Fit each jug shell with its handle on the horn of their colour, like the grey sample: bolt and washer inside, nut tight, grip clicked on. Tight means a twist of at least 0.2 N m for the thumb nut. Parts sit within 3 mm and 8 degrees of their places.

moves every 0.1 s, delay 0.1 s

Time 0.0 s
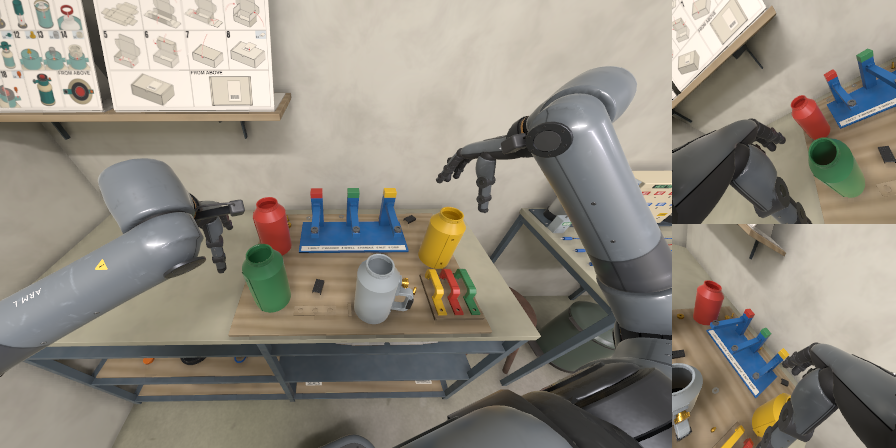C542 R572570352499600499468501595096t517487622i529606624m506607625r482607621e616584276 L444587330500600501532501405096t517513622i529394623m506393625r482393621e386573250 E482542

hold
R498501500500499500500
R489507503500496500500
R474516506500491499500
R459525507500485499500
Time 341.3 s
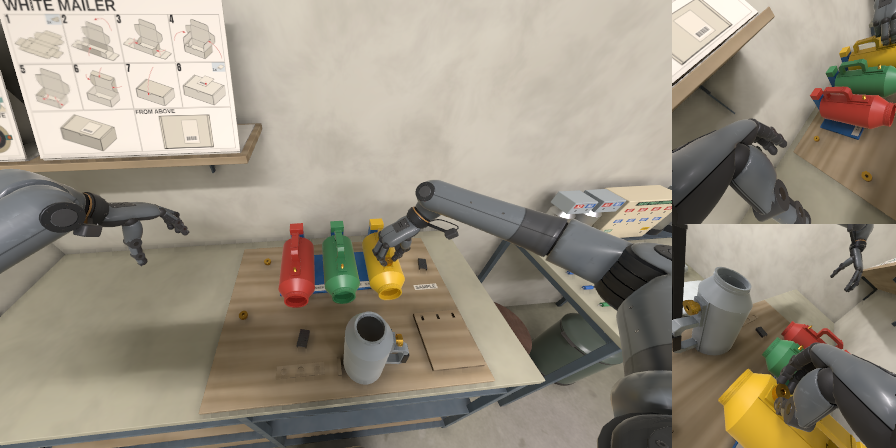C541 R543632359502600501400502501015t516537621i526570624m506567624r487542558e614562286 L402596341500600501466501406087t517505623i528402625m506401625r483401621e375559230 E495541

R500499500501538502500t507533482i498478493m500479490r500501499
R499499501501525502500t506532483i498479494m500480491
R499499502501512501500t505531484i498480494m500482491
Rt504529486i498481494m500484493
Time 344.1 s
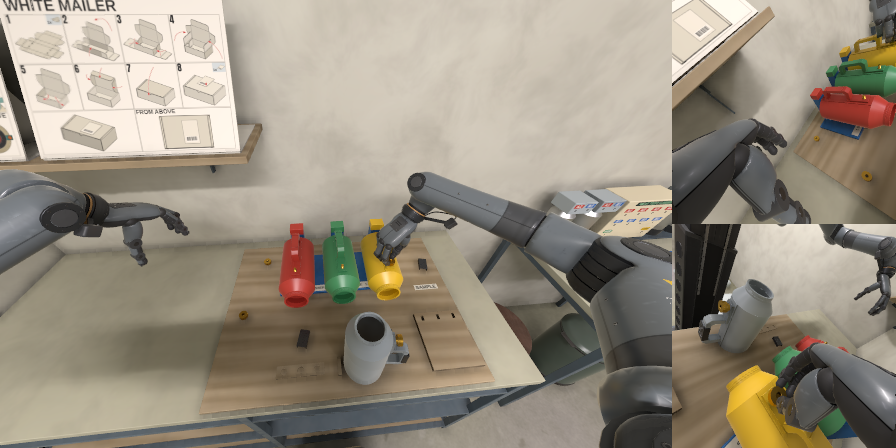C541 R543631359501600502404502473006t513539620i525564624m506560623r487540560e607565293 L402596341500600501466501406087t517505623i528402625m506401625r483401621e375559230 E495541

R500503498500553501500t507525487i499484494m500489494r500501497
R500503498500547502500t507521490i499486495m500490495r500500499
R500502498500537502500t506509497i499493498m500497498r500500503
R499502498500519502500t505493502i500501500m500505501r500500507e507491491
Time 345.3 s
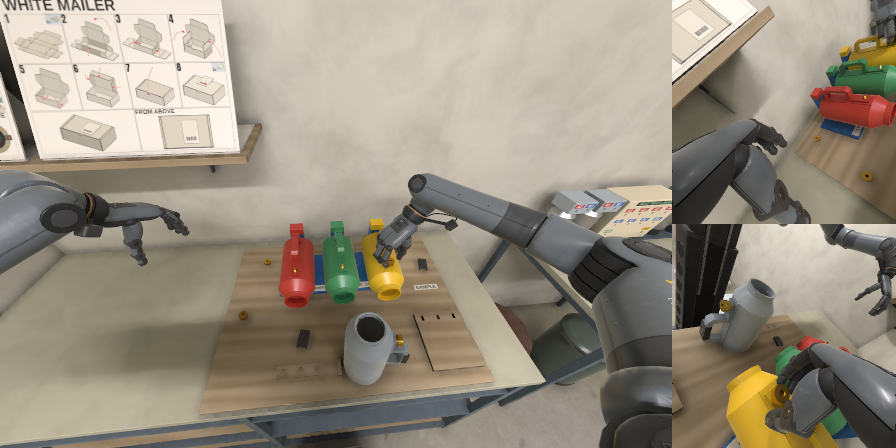C541 R543632359500600502422501437032t518521624i526570625m506569624r487541567e599567299 L402596341500600501466501406087t517505623i528402625m506401625r483401621e375559230 E495541

R499499500499460499500i500499500
R500500500499478499500m500496500
R501500500500501499500t500504500m500501500e500497501
R502500499500523500500t500504500m500502500e517497492
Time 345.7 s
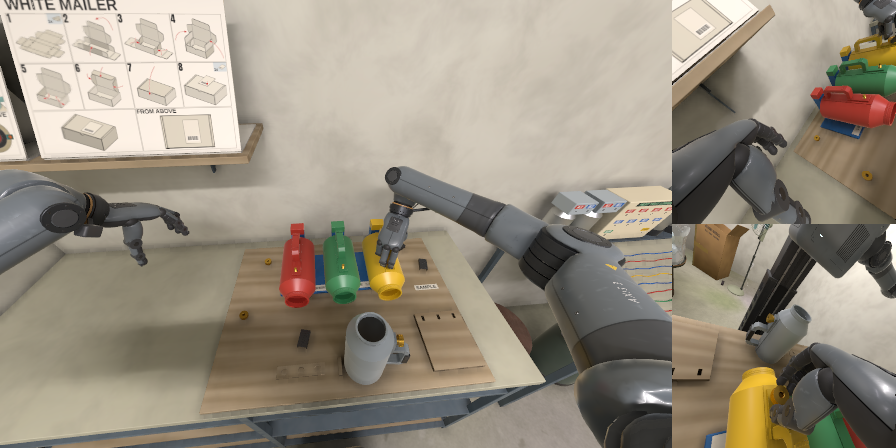C541 R543632359501600501447501415024t517528623i526569625m506566625r487541567e592567304 L402596341500600501466501406087t517505623i528402625m506401625r483401621e376559230 E495541

R502500499500541500500t500501500i500497500m500499500
R501500499501551501500t502515495i499490497m500490496r500500498
R500500499501555501500t504533485i498480494m500480492r500500497e543492466
R500499500501555502500t507544473i498474489m500475487
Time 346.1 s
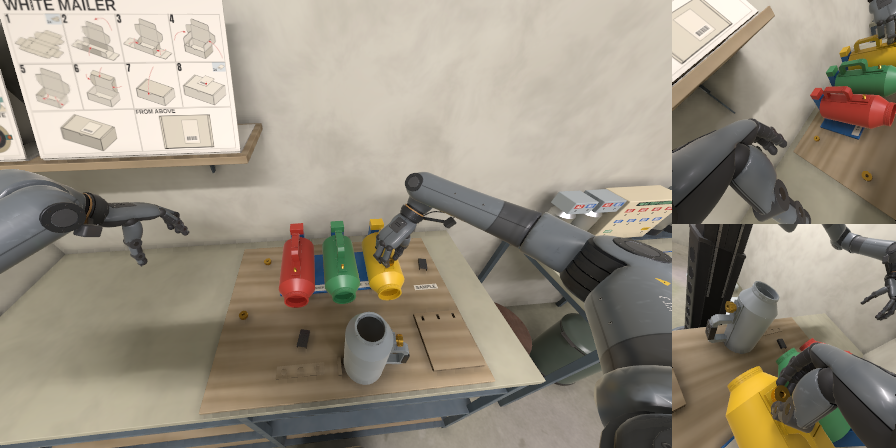C541 R543632359502600501405502468017t517533622i525567624m506565624r487541565e606566293 L402596341500600501466501406087t517505623i528402625m506401625r483401621e375559230 E495541

R500499500501553502500t507542475i498475490m500477488r500500497
R500499501501549502500t507541477i498474490m500476488r500500497
R500499501501540502500t507539478i498475490r500500497e517484480
R500498502501529502500t506536481i498477491m500478490r500500497
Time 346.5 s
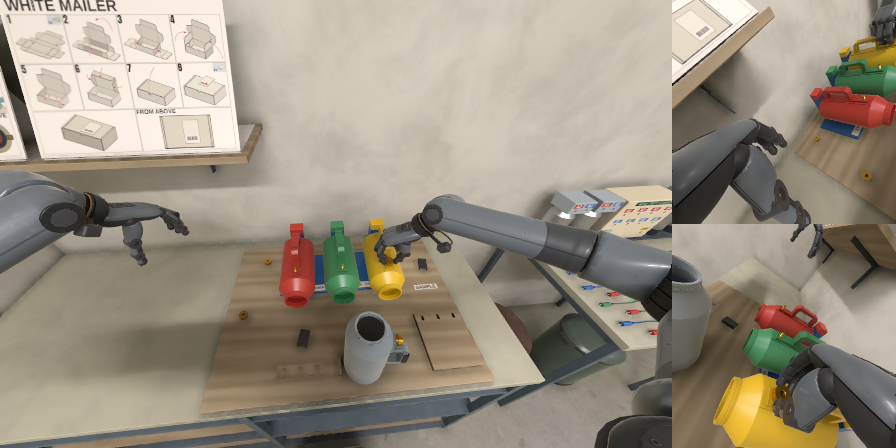C541 R543633358501600501407501536015t516534622i525566624m506565624r487541562e617560283 L402596341500600502466502406087t517505623i528402625m506401625r483401621e375559231 E495541

R500498502501515501500t505531485i498481494m500482492r500500497
Rt504526489i499484495m500485493
Rt504522491i499486496m500487494r500501497
Rt504519493i499488496m500488495
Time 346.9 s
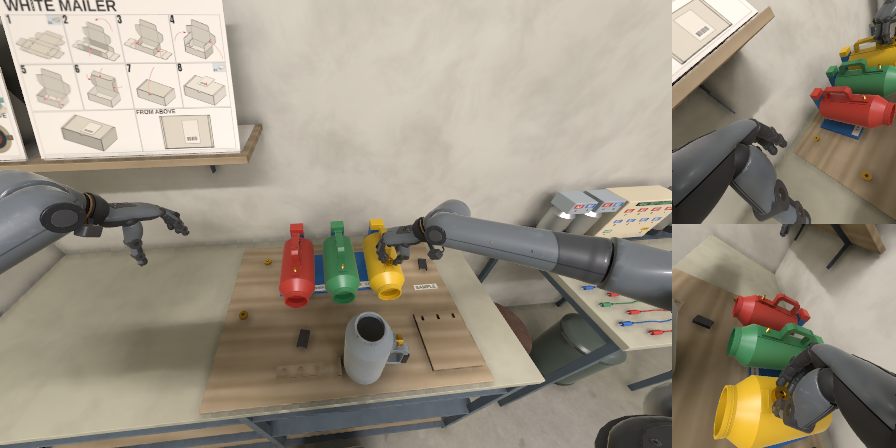C541 R543632358501600501412500548016t516533622i525566625m506564624r487541558e618558280 L402596341500600502466501406087t517505623i528402625m506401625r483401621e375559230 E495541

R500499502500501500500t502513496i499492498m500492497r500500499
Rt500504499i500498499m500498499r500499501
R500499502t499500500i500501500m500501500r500499502
Rt500500499i500502500m500502500
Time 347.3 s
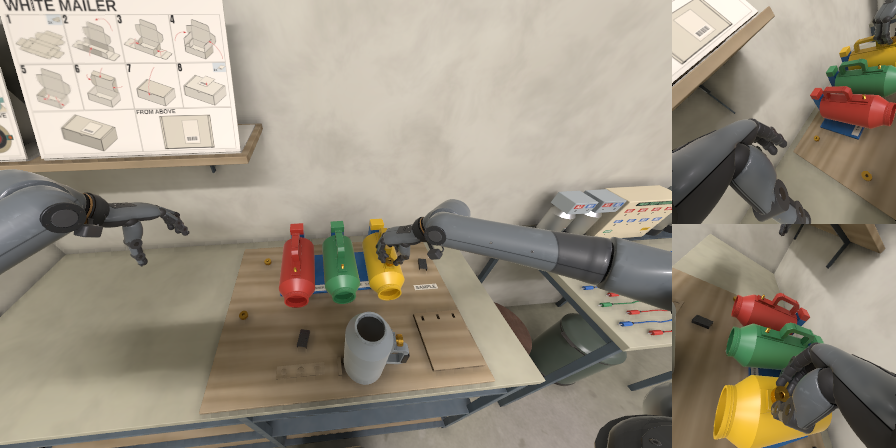C541 R543632358501600501412500548019t516530623i525567624m506565625r487541558e618558281 L402596341500600502466501406087t517505623i528402625m506401625r483401621e375559230 E495541

Rt500500499i500502500m500502500
Rt500499499i500502500m500503500
Rt500498500i500504500m500503500
Rt500498500i500503500m500502500
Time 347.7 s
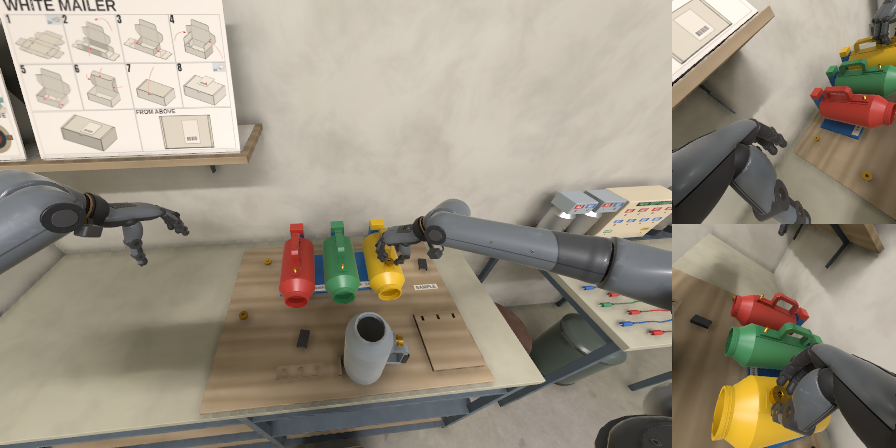C541 R543632359501600501413500549024t516529622i526570625m506568625r487541559e618558280 L402596341500600501466501406087t517505623i528402625m506401625r483401621e375559230 E495541

R500500500500496500500t500497500i500501500r500500501
R501500500500482499500t500497501i500499500r500500504
R501500500500468499500i500497500r500500505
R500500501500460500500r500500505
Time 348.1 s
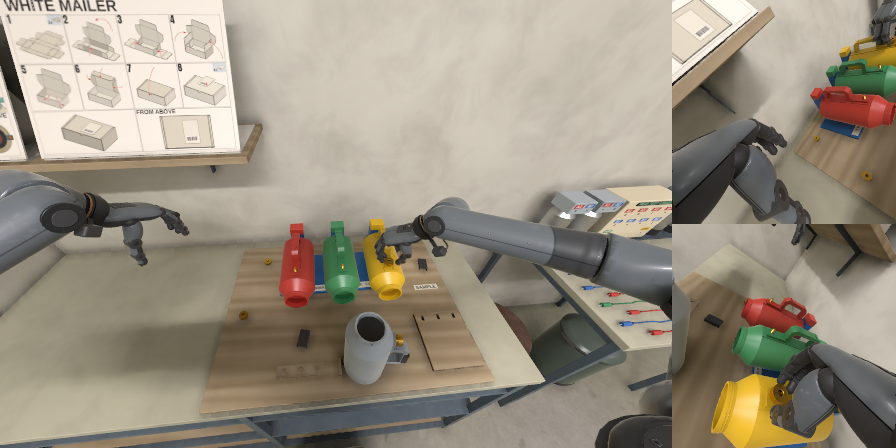C541 R544632359501600502403501526028t516525623i526571625m506569625r487540562e616560284 L402596341500600502466502406087t517505623i528402625m506401625r483401621e375559230 E495541

R499500501499457500500
R500500500499455499500i500498500r500500502
R500499500499455499500i500498500e468508530
R501500500500456499500
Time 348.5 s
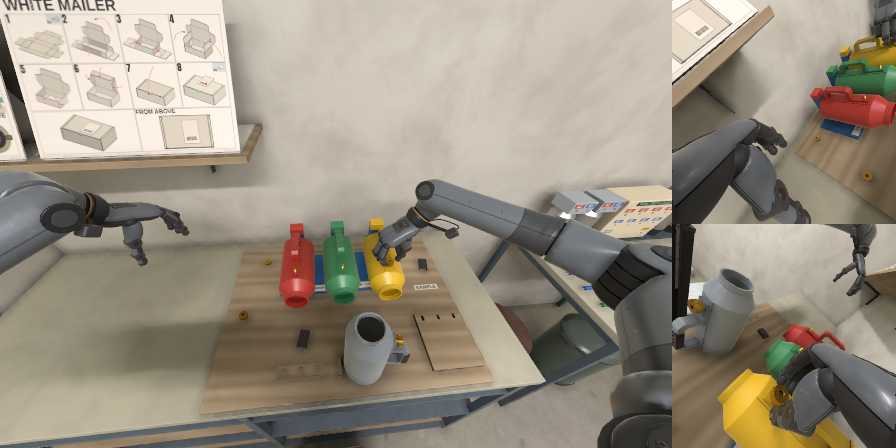C541 R543632358500600501408501462028t516525623i526570625m506569625r487540566e605566294 L402596341500600501466501406087t517505623i528402625m506401625r483401621e375559230 E495541

R501500500500458499500t501502500i500499500m500498500r500500501
R500502498499473499500t501504500m500495500
R499503497498490500500m500498500
R500503497499498500500t500504500m500501500
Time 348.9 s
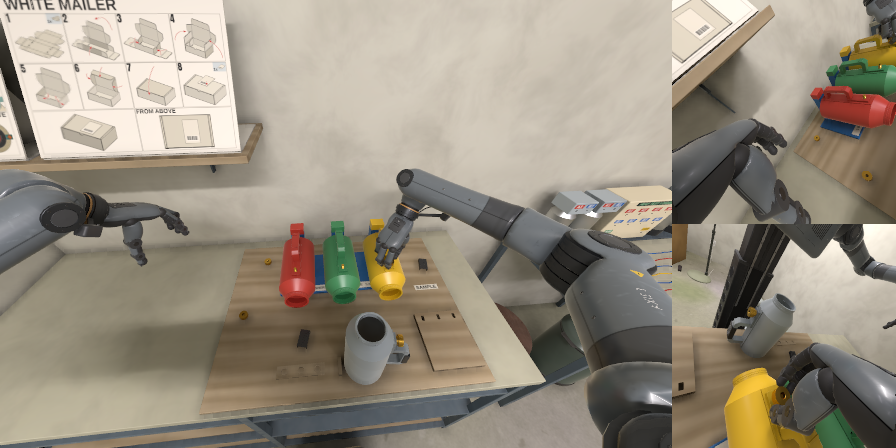C541 R543633358499600500430499428023t517528623i525569625m506566625r487540566e596567301 L402596341500600501466501406087t517505623i528402625m506401625r483401621e376559230 E495541

R501501498t500505499i500496499m500497499
Rt503525491i499486496m500486495r500500498
Rt504532487i499483495m500482493r500500497
Rt503523492i499491498m500487495
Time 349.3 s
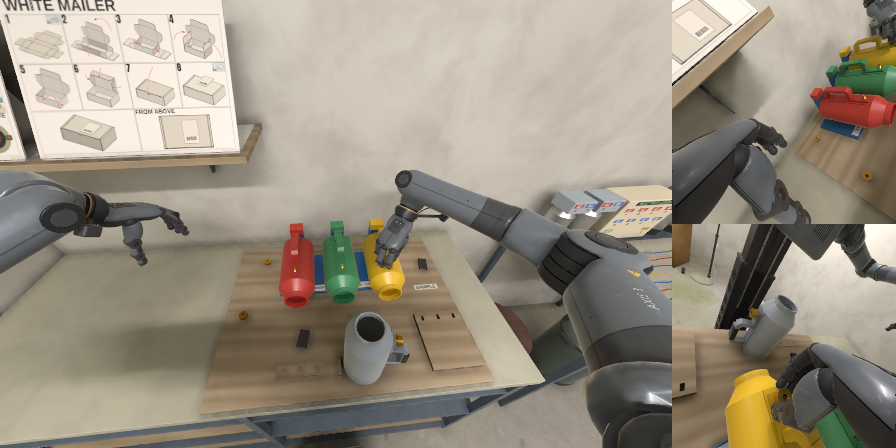C541 R543633357499600500431499428016t517532623i525562623m506566624r487540565e596568301 L402596341500600501466501406087t517505623i528402625m506401625r483401621e375559230 E495541

Rt503526489i499491497m500484493r500500497
Rt504531486i499488496m500482492r500500497
Rt504534484i499486495m500480491
R499500500500504500500t504535483i499484494m500478490r500500497
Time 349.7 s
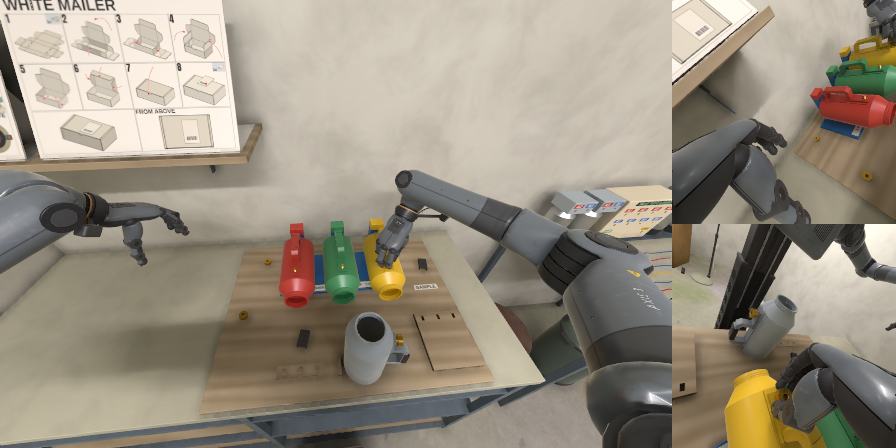C541 R543633357499600500431499428015t517532623i525562623m506566624r487540561e596568301 L402596341500600501466501406087t517505623i528402625m506401625r483401621e375559230 E495541

R499500499500511500500
R500500500500517500500t504533484i499485494r500501497
R500500500500519500500e515496490
R499500500500520500500t506532485i499487495m500478490r500501498
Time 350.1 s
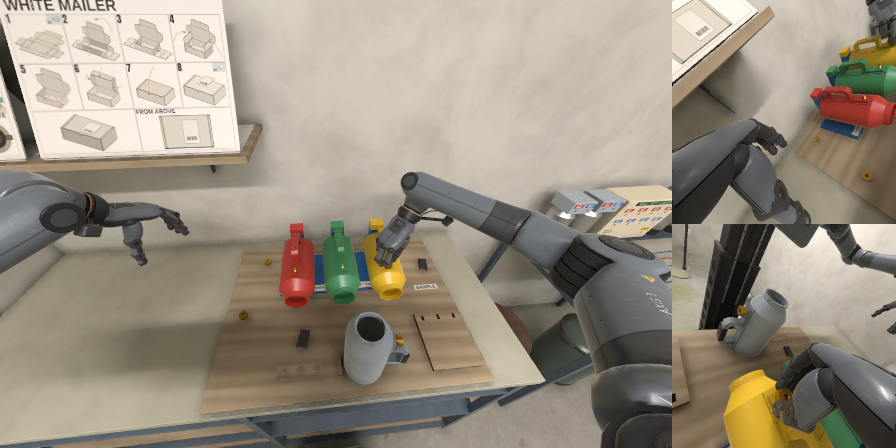C541 R543633357500600500417500444015t515532622i525561623m506566625r487541558e601567298 L402596341500600502466501406087t517505623i528402625m506401625r483401621e375559230 E495541

R499500500500520500500t506535483i499485495m500477489r500501498
R500500501500520501500t507538481i499484494m500475488r500501499
R500500501500519501500t507538480i499483493r500501499
R500500501500519500500t507537481i499484493m500476488
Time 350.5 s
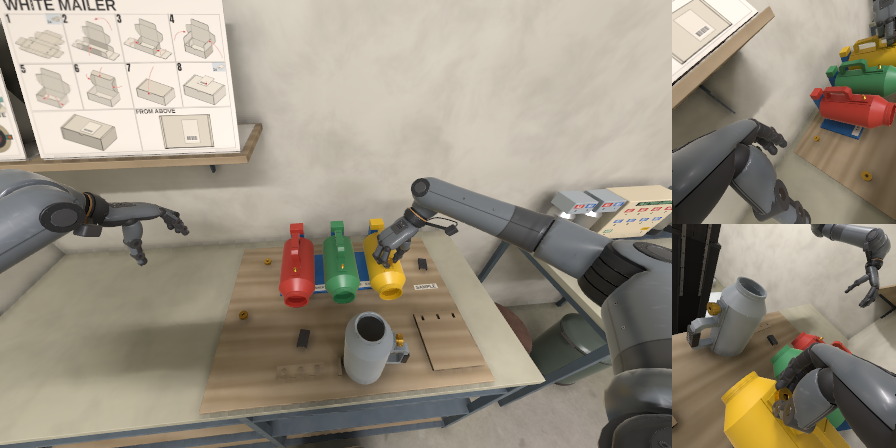C541 R543633357499600499404499471015t516532622i525561624m506566625r486542556e607566293 L402596341500600502466501406087t517505623i528402625m506401625r483401621e375559230 E495541

R500500501501520500500t507535483i499485494m500476489
R500500501501520500500i499486494m500477489e513491488
R500500502500520500500t506534484i499487495
R500500502500516500500t506533485m500478490
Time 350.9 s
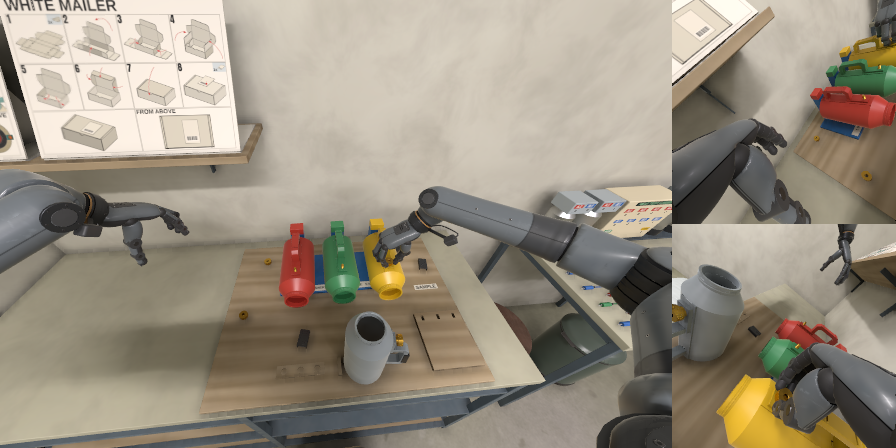C541 R543633357500600500400500500015t515532623i525561623m506566625r486543556e612563288 L402596341500600502466502406087t517505623i528402625m506401625r483401621e375559230 E495541

hold
R500500502500503500500t507532485i499488495
R501500502500501500500t507532486i499488496
Rm500479490
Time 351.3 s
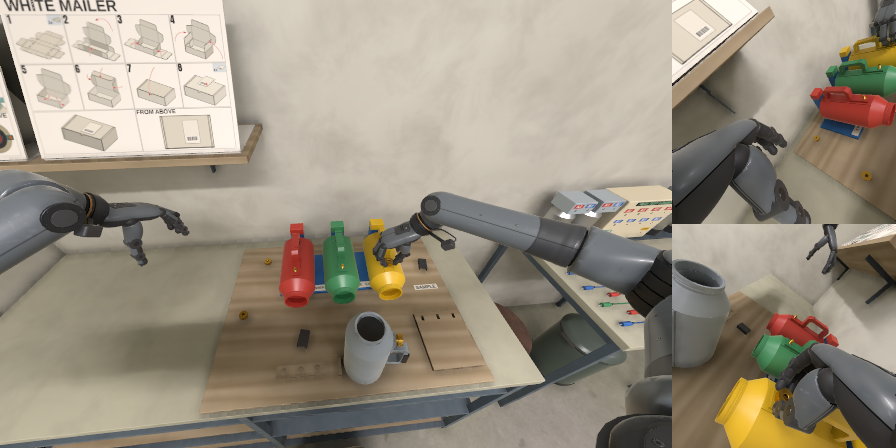C541 R542633357499600499400499507015t515532623i525561623m506566625r486543556e614562286 L402596341500600502466501406087t517505623i528402625m506401625r483401621e375559230 E495541

Rt504518494i499493498m500488496
Rt500502500i500499500m500499500
Rt500499500i500501500m500501500
Rt500499500i500502500m500502500
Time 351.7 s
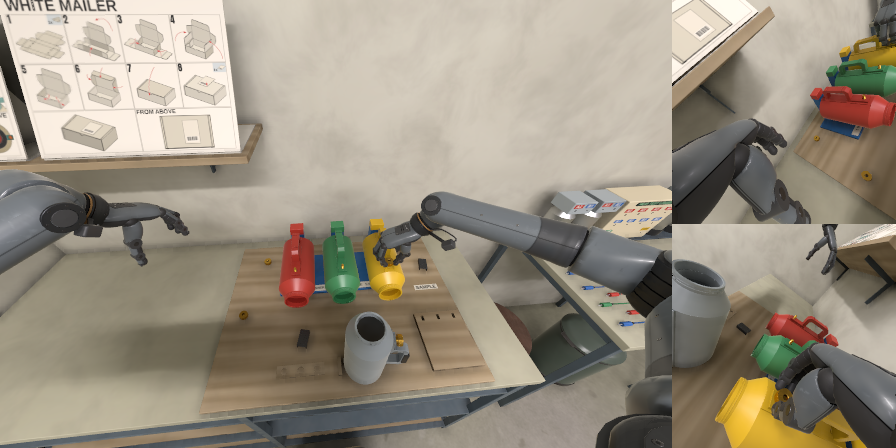C541 R543633357499600500400499507018t515530623i525562624m506567625r486543556e614562286 L402596341500600502466501406087t517505623i528402625m506401625r483401621e375559230 E495541

Rt500499499i500502499
Rt500499500i500502500m500502500
R500500501t500497500i500503500m500503500
Rt500497500i500503500
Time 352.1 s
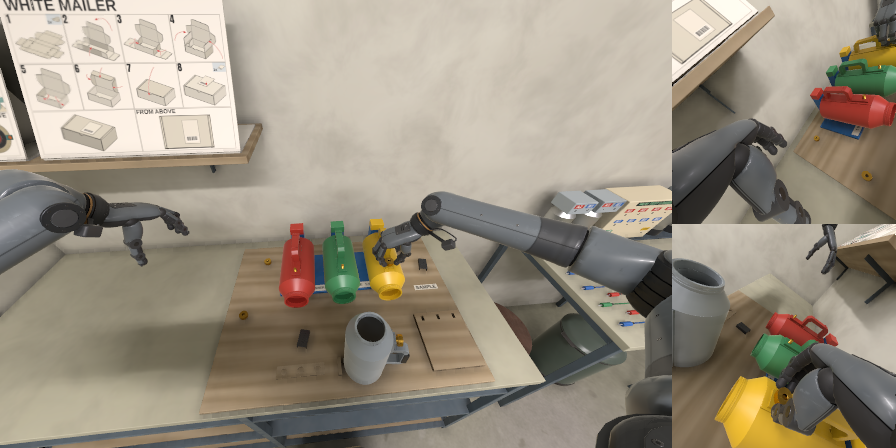C541 R543633357499600500400499507023t515528623i525565624m506570625r486543556e614562286 L402596341500600501466501406087t517505623i528402625m506401625r483401621e375559230 E495541

R501500500500491500500m500500499
R501500500500472499500t500498500m500499500r500499502
R500500501500457499500r500499504
R499500501500451500500t501499500i500500501m500499500r500499505e465509531
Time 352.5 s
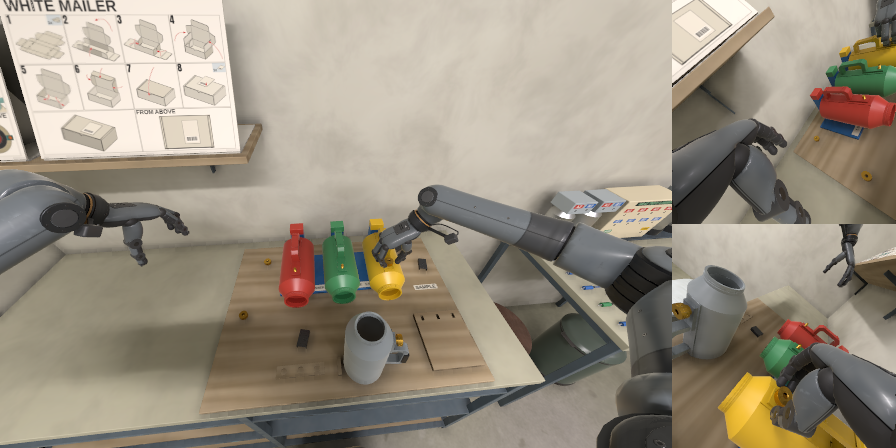C541 R543633358500600500404500472027t515525623i525567624m506570625r487542558e607566292 L402596341500600502466501406087t517505623i528402625m506401625r483401621e375559230 E495541

R499500501499459500500t501504500i500499501m500495499r500498509
R498500501499478500500i500498501m500494500
Ri500496500m500495500
Rt501498501i500495500m500495500
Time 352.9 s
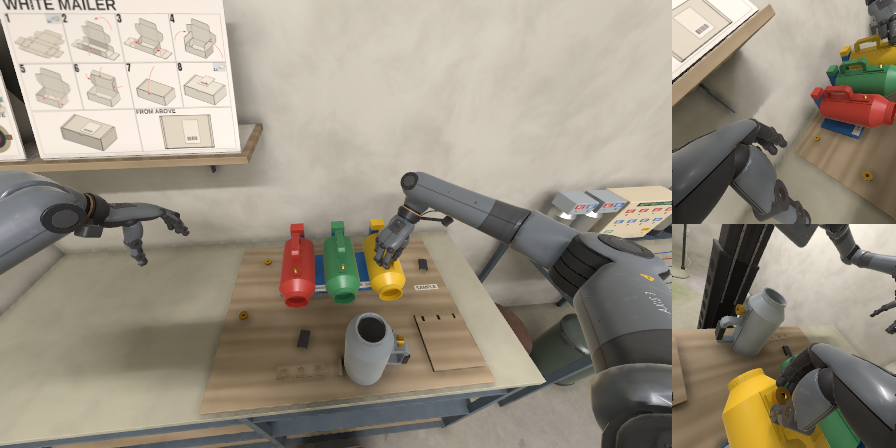C541 R543633358499600500421499438021t516527623i525566625m506565625r487540567e599567299 L402596341500600501466501406087t517505623i528402625m506401625r483401621e376559230 E495541

Rt501505499i500497499m500496498
Rt503528490i499488496m500487494r500501498
Rt507546476i498479491m500480489r500500497
Rt509550470i498475489m500476487
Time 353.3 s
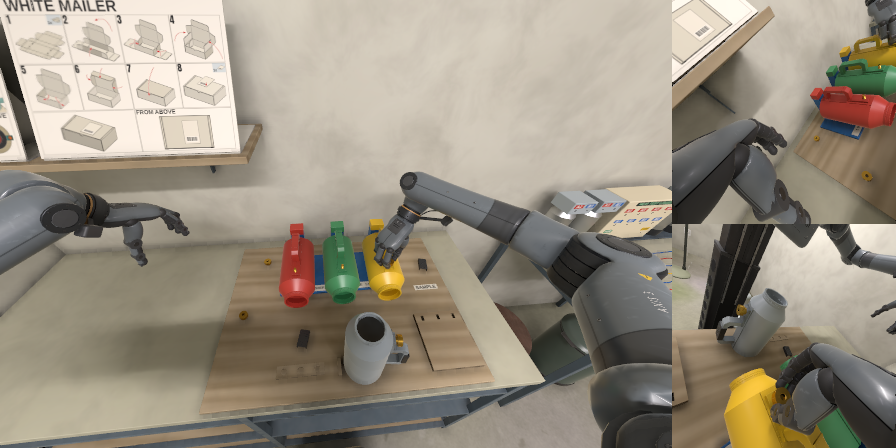C541 R542633358499600499421499438016t516530623i525563624m506563624r487540565e599567299 L402596341500600501466501406087t517505623i528402625m506401625r483401621e375559230 E495541

Rt509548471i498475488m500476486r500500497
Ri498473488m500474486r500500497
R500499499500501500500t509544474i498475489m500476487r500500497
R500499499500507500500t508541479i498478491m500478489r500500497
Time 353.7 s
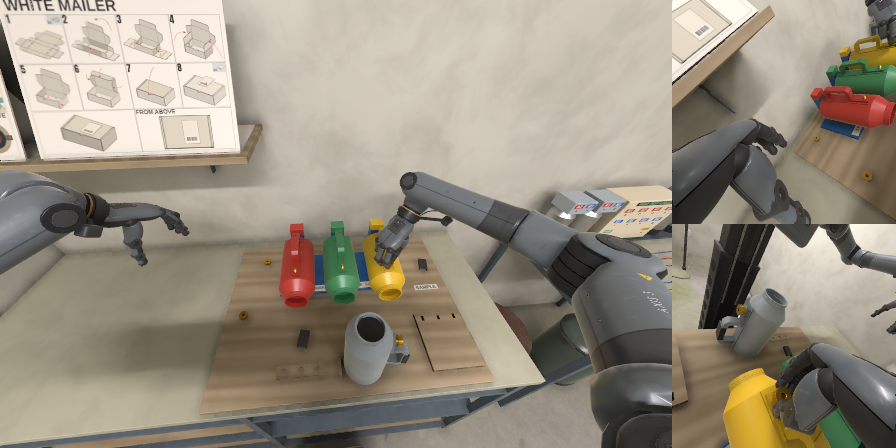C541 R542633358499600499421499439015t515531622i525563624m506563624r487540562e598567299 L402596341500600501466501406087t517505623i528402625m506401625r483401621e375559230 E495541

R500499499500515500500t508537483i498480493m500481491r500500497
R500499499501519500500t507533485i499482493m500483492
R501499499501520500500t508531487i499483494m500483492r500501498
R501500499500520500500t508528489i499484494m500485493r500501498
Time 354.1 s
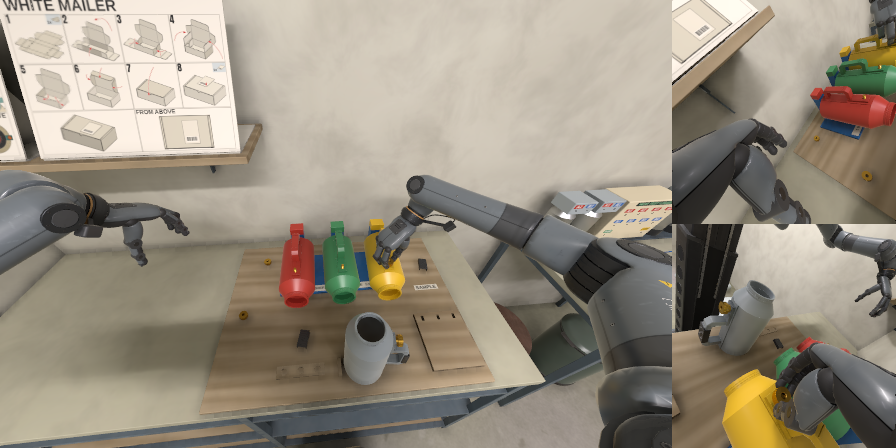C541 R542633358500600500408500460016t513531622i525564625m506563624r487540559e604567295 L402596341500600501466501406087t517505623i528402625m506401625r483401621e375559230 E495541

R500500500500520500500t509526490i499485495m500486494e514493489
R500500500500520500500i499486495r500501499
R500500500500520501500t509527490
R500500500500520501500t508530488i499485495m500484493r500502499
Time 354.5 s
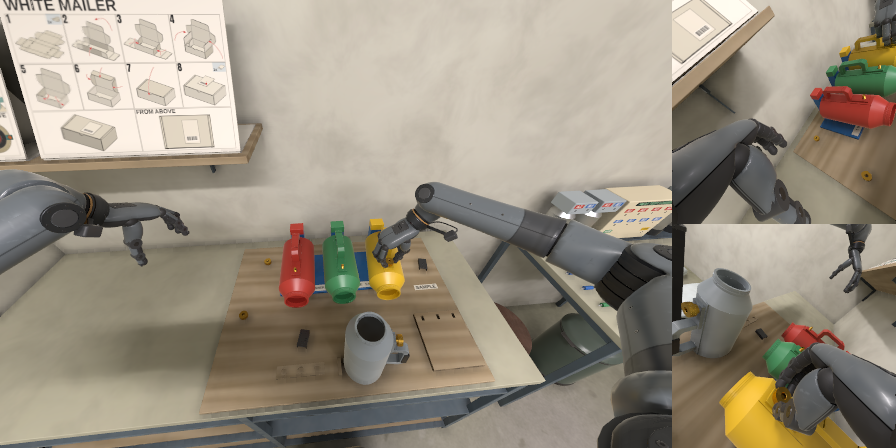C541 R542633358499600499401499489016t514530623i525563624m506563625r487542557e610564290 L402596341500600502466501406087t517505623i528402625m506401625r483401621e375559230 E495541

R500500500500519500500t509532487i499484494m500483492
R500500500500513500500t509532486
R501500501i499485494
Rt510532487i499486495
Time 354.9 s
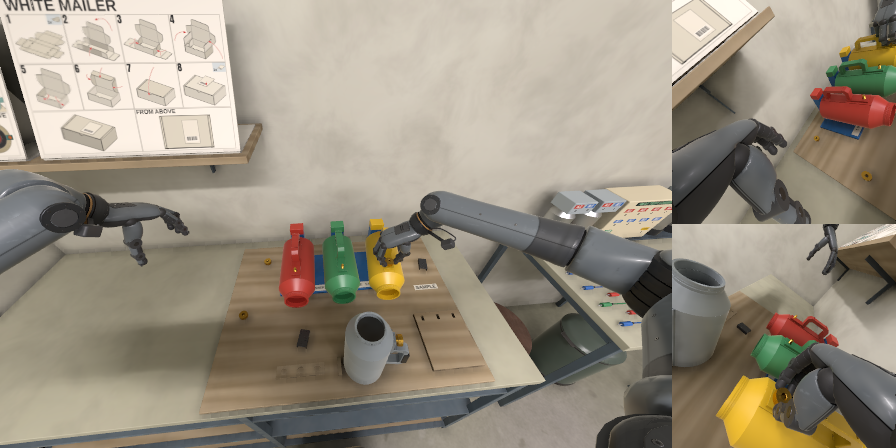C541 R542633357499600499400499507016t513530623i525562624m506563625r486543556e613563287 L402596341500600502466501406087t517505623i528402625m506401625r483401621e375559230 E495541

hold
Rt509526490i499489496m500486494
Rt503510498i500496499m500495498
Rt500499500i500501500m500501500
Rt500499500i500501500
Rt500499500i500502500m500501500
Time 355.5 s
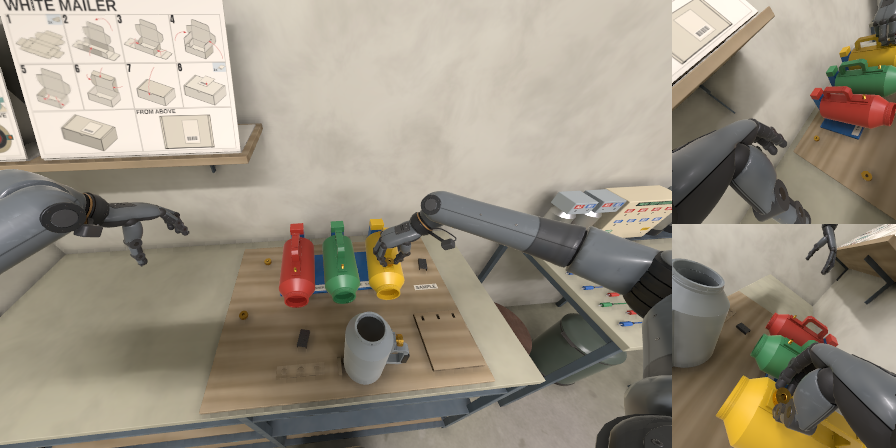C541 R543633358499600500400499507020t513528623i525563624m506565625r486543556e613563286 L402596341500600502466501406087t517505623i528402625m506401625r483401621e375559230 E495541

Rt501499500i500502500m500502500
R500500500t501497500i500504500m500504500
Rt501496500
hold
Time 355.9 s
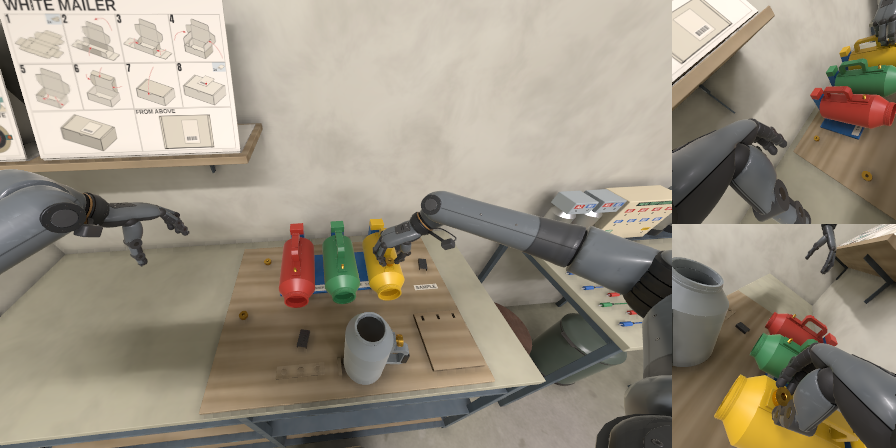C541 R543633358499600500400499507025t514526623i525567624m506568625r486543556e613563286 L402596341500600501466501406087t517505623i528402625m506401625r483401621e375559230 E495541

Rt501499500r500498504
R500500500500498500500t502501500r500497506
R501500500500482499500r500498507
R501500500500463499500t502501500r500499506
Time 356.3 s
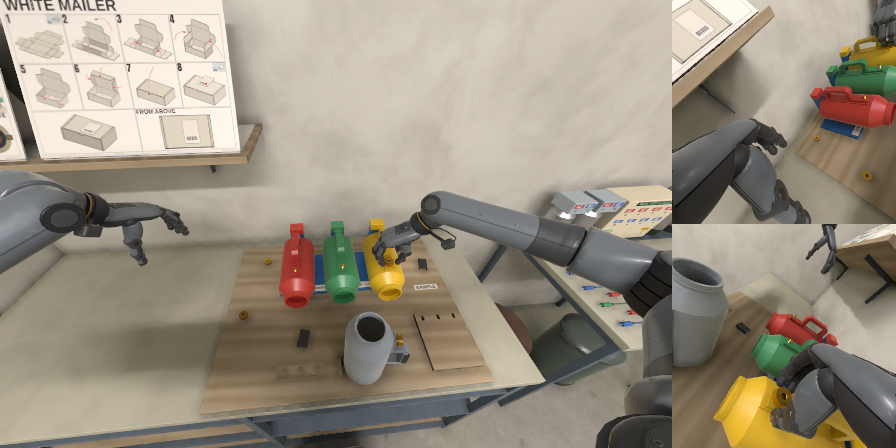C541 R543633358500600500400500503028t515524623i525568624m506569625r487541561e612564288 L402596341500600502466501406087t517505623i528402625m506401625r483401621e375559230 E495541

R500500501500452500500r500500504e468510529
R499500502500452500500t501501500i500498500m500497499r500500503
R498499501500468500500t501504500i500496500m500494499
Ri500496500m500495500
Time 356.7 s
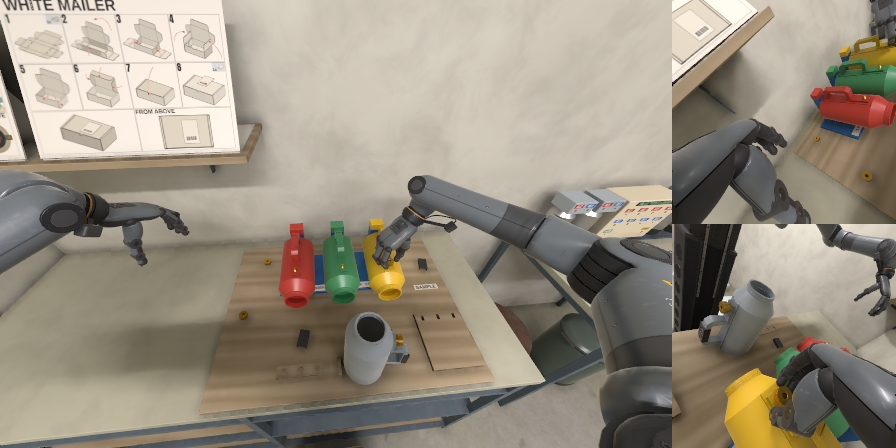C541 R543633358499600500418499442026t516525623i525567624m506568624r487540566e599567298 L402596341500600501466501406087t517505623i528402625m506401625r483401621e375559230 E495541

Ri500496500m500496500
Rt500499500i500499500m500501500
R501500500t502517495i499492497m500492496r500500499
Rt505537484i499482493m500483492r500500497
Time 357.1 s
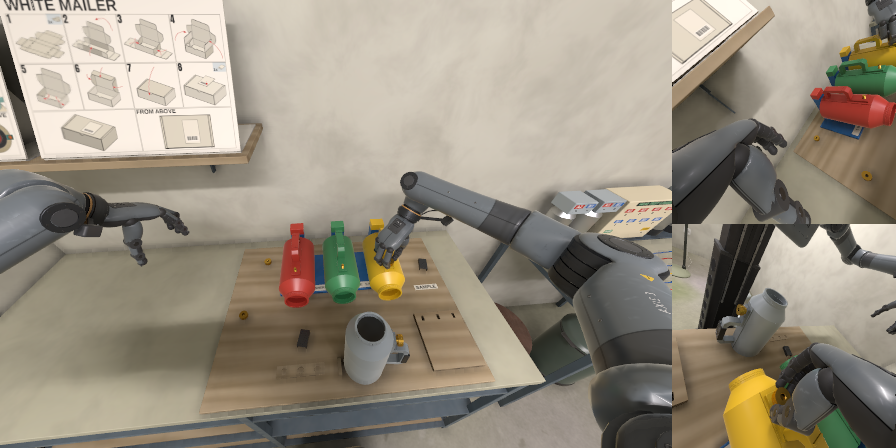C541 R542633358499600500421500439021t517527623i525564625m506564624r487540566e599567299 L402596341500600502466501406087t517505623i528402625m506401625r483401621e375559230 E495541

Rt508549471i498474488m500475486
Rt508547472m500476487r500500497
Ri498474488m500474486r500500497
hold
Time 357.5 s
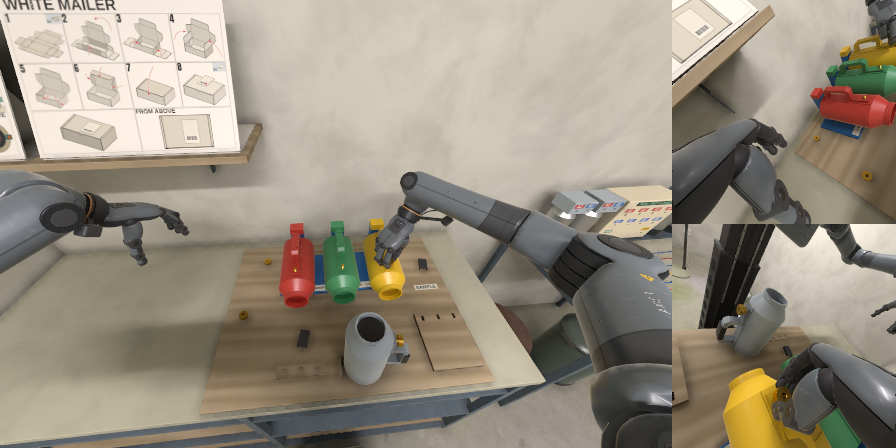C541 R543633358500600500421500439015t516532622i525563624m506563624r487541563e599567299 L402596341500600501466501406087t517505623i528402625m506401625r483401621e375559230 E495541

Rt508544474i498475489m500475487r500500497
R500499500t507542477i498476490m500477488
Rt507539480i498478491m500478489r500501497
Rt506536482i498480492m500480490
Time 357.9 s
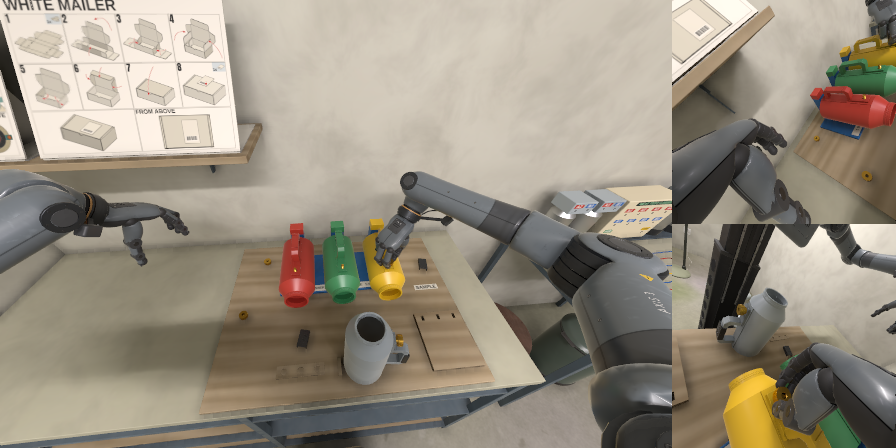C541 R543633358500600500421499439015t516531622i525563624m506563624r487541560e599567299 L402596341500600501466501406087t517505623i528402625m506401625r483401621e375559230 E495541

Rt506534484i498481493m500481491r500501498
Rt506533485i499482493r500501498
R500499500500503500500t506531487m500482492
R500499499500511500500i499482494r500501499
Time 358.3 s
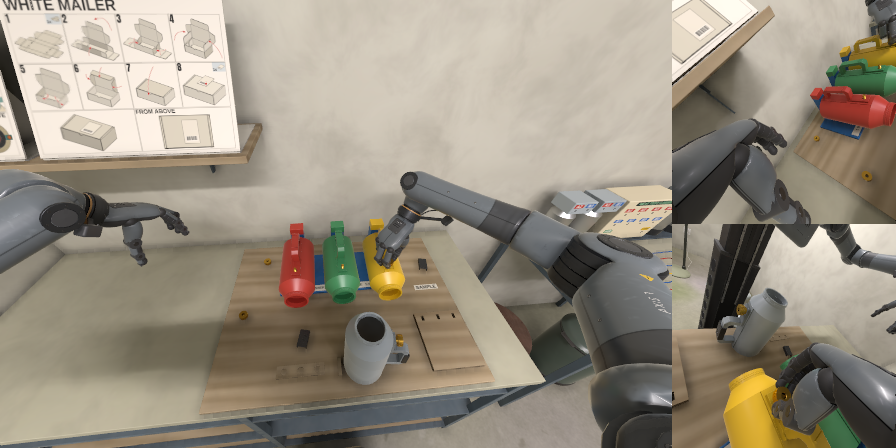C541 R543633358499600500420499440016t516531622i525563624m506564624r487542557e599567299 L402596341500600501466501406087t517505623i528402625m506401625r483401621e375559230 E495541

R500499499500518500500e514495491
R500499500500520500500
R500499500500520500500
R500500501500520501500t509531487i499486494m500483492
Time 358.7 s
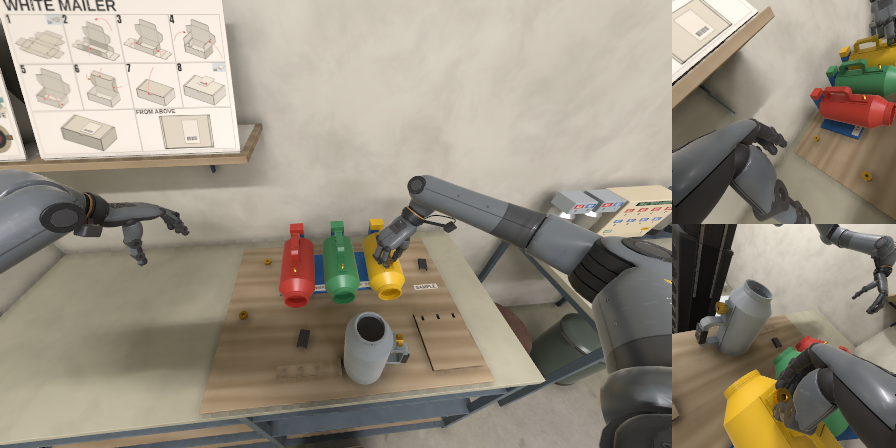C541 R542633358500600499407500463016t513530623i525561624m506564625r486543556e605566295 L402596341500600502466501406087t517505623i528402625m506401625r483401621e375559230 E495541

R500500501500520501500t509530488i499487495
R500499502501521500500t507529488i499489496
R500499503501521500500t507531487i499489496m500481491
R501499503500521500500t508532486
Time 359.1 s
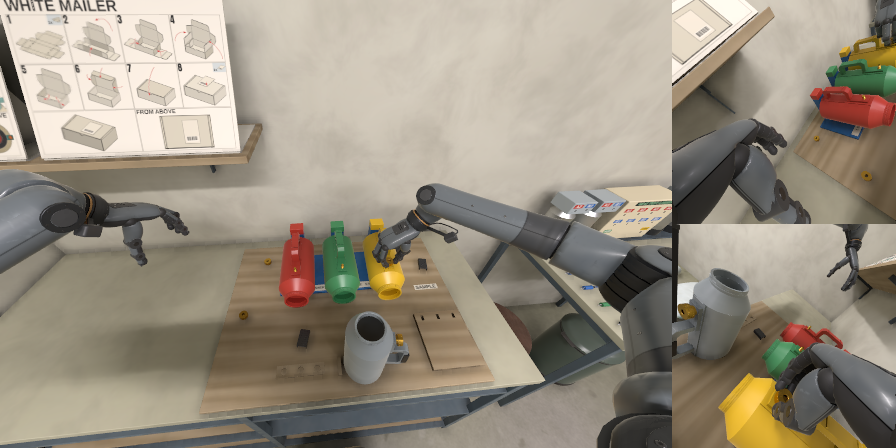C541 R542633357499600500400499492016t515530623i525560624m506565625r486543556e611564289 L402596341500600502466501406087t517505623i528402625m506401625r483401621e375559230 E495541

R501499503500517500500
hold
hold
hold
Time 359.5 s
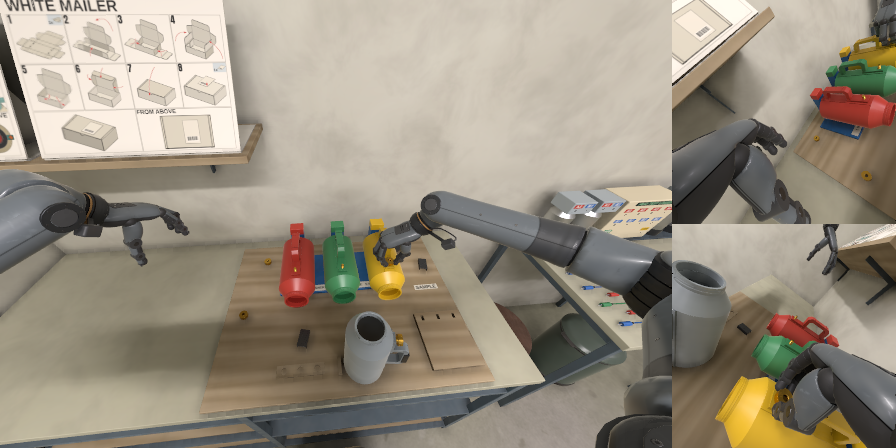C541 R542633357499600499400499506016t515530623i525560624m506565625r486543556e613563287 L402596341500600502466502406087t517505623i528402625m506401625r483401621e375559230 E495541

Rt504519494i499494498m500489496
Rt500502500i500499500m500499500
Rt500499500i500501500m500501500
Rt501499500i500502500m500501500
Rt501499499m500502499
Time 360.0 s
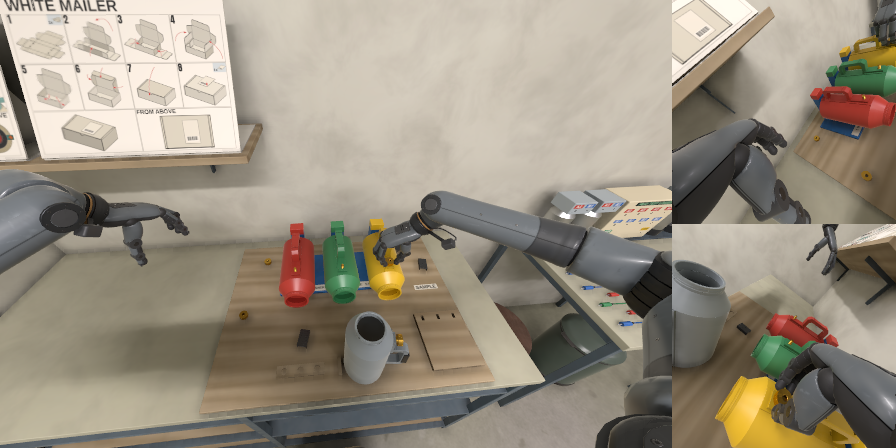C541 R543633358499600500400499506021t515527623i525563624m506566625r486543556e613563286 L402596341500600502466501406087t517505623i528402625m506401625r483401621e375559230 E495541

Rt500498500i500501500m500503500
Rt500497499i500502499
Ri500502499
R500501500500491500500i500502499e495499506
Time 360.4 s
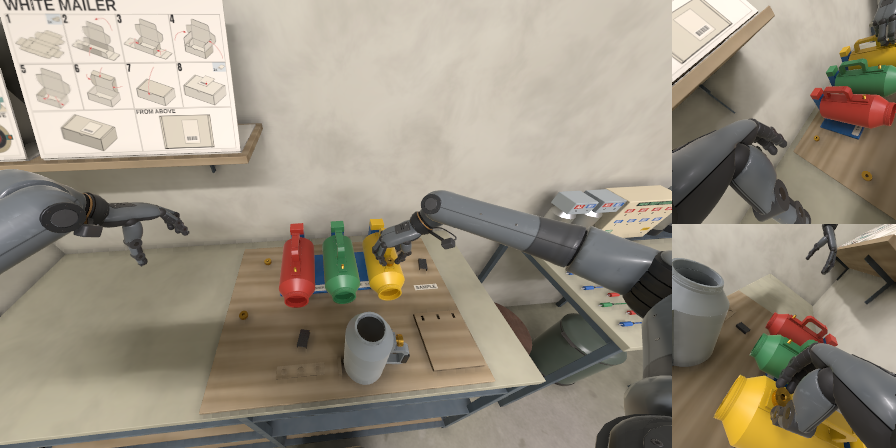C541 R543633358499600500400499507026t515525622i525565624m506569625r486543556e613563286 L402596341500600501466501406087t517505623i528402625m506401625r483401621e375559230 E495541

R500501500500472499500i500501500
R500500501500457499500
R500500501500451500500t500500501
R499499501499460500500t502503502i500499501m500494500r500497510
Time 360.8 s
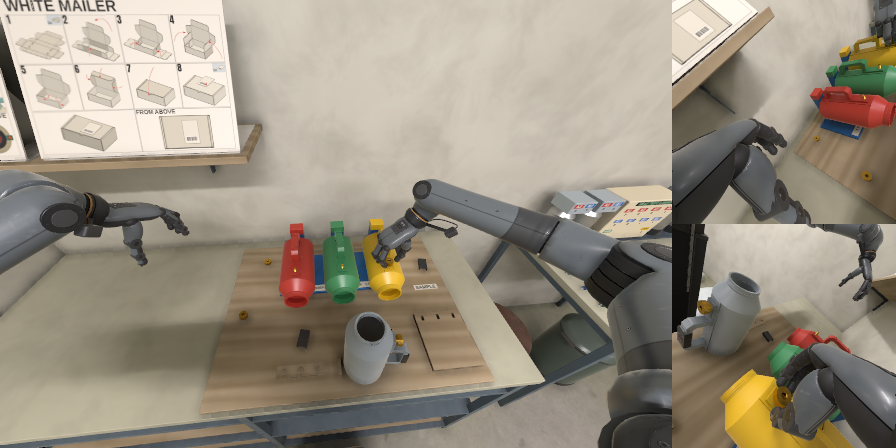C541 R543633358500600500411500454027t515524622i525567624m506569625r486543556e603567296 L402596341500600501466501406087t517505623i528402625m506401625r483401621e375559230 E495541

R499499500499479500500t502508501i500498501
R500499498t501504501m500494500
Rt500505500i500498500m500496500
R501500499500500500500t502518495i499492498m500491496r500501500
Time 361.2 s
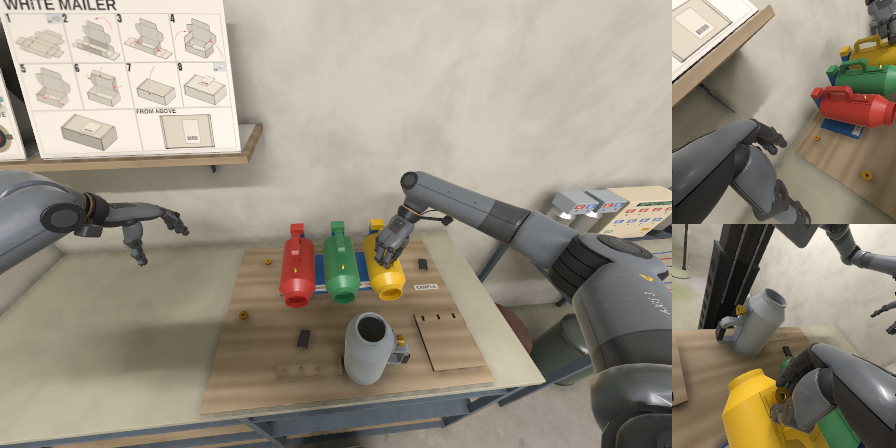C541 R543633358499600500421499439021t516527624i525565625m506564625r487540566e599568299 L402596341500600501466501406087t517505623i528402625m506401625r483401621e375559230 E495541

Rt505537483i499482494m500482491r500500498
Rt507546473i498477490m500477486r500500497
Rt506542477i498479491m500478488r500500497
Ri498477491m500477488r500500497
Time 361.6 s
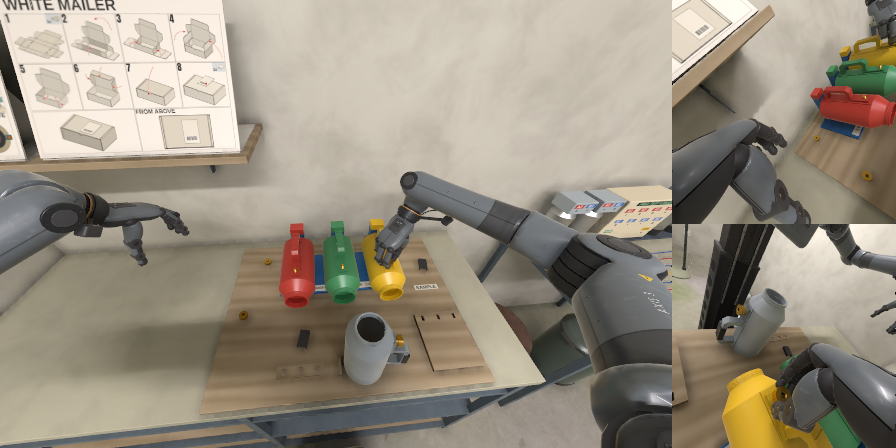C541 R543633358499600499421499439015t516531623i525564624m506563625r487540563e599568299 L402596341500600501466501406087t517505623i528402625m506401625r483401621e375559230 E495541

Rt507540480i498478492r500500497
Rt507537483i498481493m500480490r500500497
Rm500479490r500500497
R500499499500504500500t506531487i499485494m500483492r500501497
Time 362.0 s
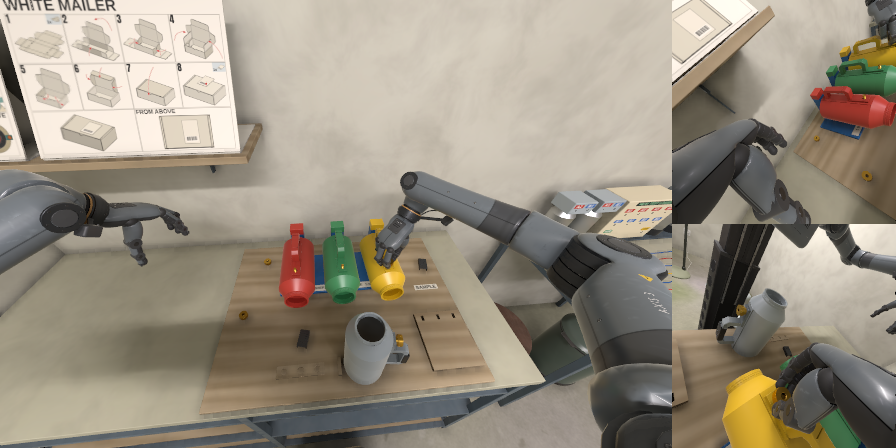C541 R542633358499600499421499439016t515531623i525563624m506563625r487540560e599568299 L402596341500600501466501406087t517505623i528402625m506401625r483401621e375559230 E495541

R500499499500512500500t505526490i499487496m500485494e510495494
R500499500500518500500t505524491i499489496m500487494
R501499500501520500500t505523492r500501499
R501499499501520500500t505522493i499489497
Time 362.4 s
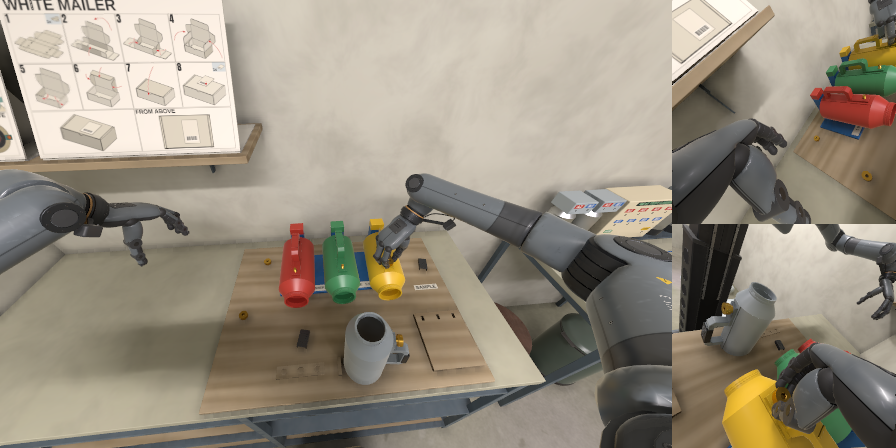C541 R542633358500600500409500458016t515531623i525563624m506564625r487541557e604566295 L402596341500600501466501406087t517505623i528402625m506401625r483401621e375559230 E495541

R500499500500520500500t506523492m500485494r500501499
R500500501500520500500t507527490i499489496m500484493r500501499
R500500501500520500500t508527490
R500500501500520501500
